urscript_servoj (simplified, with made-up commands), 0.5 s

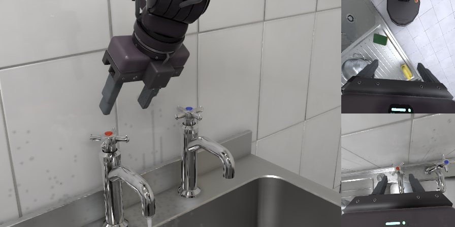R joints -10 130 -15 79 -44 19 -26, 501 -690 1153, 39 -38 -84, -79 -60 -10, 60. L joints 153 -11 -144 78 -26 73 -168, 511 -37 1217, 0 0 -100, 0 100 0, 110. Torso joints 754. Camera 428 -48 1385, 1 -93 -36, -100 0 -2
right: servoj([-0.1830, 2.2682, -0.2596, 1.3848, -0.7602, 0.3266, -0.4470])
right: rq_move(117)
left: servoj([2.6709, -0.1921, -2.5088, 1.3546, -0.4548, 1.2662, -2.9322])
left: rq_move(0)
set_torso([0.754])

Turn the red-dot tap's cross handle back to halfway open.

halt
